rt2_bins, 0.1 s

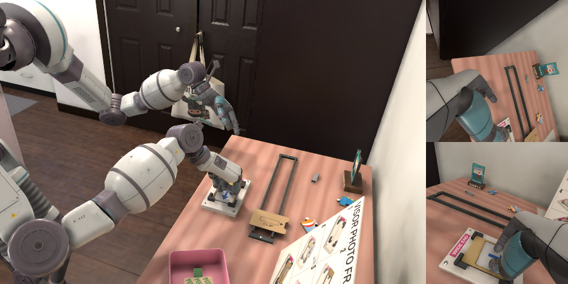R 761 74 38, 2 26 -97, 99 -13 -1, 6, tips 22 38 153, 24 75 154, 9 54 90. L 726 303 142, 50 -81 -31, -44 -54 72, 40, tips 21 -17 153, 22 -99 154, 9 -55 93. Base. Camera 878 -798 776, -16 83 -54, 97 22 4

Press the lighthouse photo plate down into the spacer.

0 128 128 128 128 128 128 236 128 126 129 128 130 129 128 128 130 128 128 128 128 128 128 170 128 128 128 128 128 128 128 128 128 128 128 128
